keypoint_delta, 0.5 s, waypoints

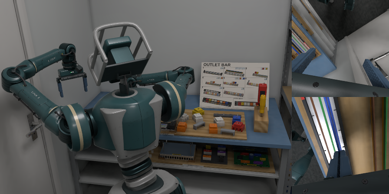R -109 759 1610, 0 100 -1, 24 1 97, 2. L -383 520 1401, 0 100 0, -87 0 -49, 110. Base. Camera 836, -2 38 93, 100 6 0

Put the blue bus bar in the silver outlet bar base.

R492504502520499500517498491 L500500500 B500500500
